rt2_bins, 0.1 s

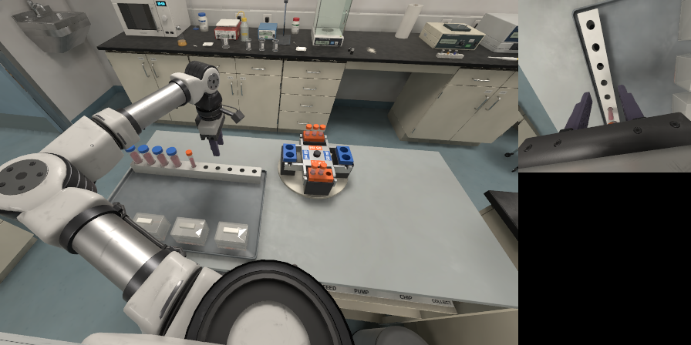R 711 192 166, 0 -1 -100, -100 -1 0, 44. Base. Head 6 50. Camera 246 8 611, 64 7 -77, 11 -99 0

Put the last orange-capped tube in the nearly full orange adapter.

0 129 147 126 128 128 128 152 128 128 128 128 128
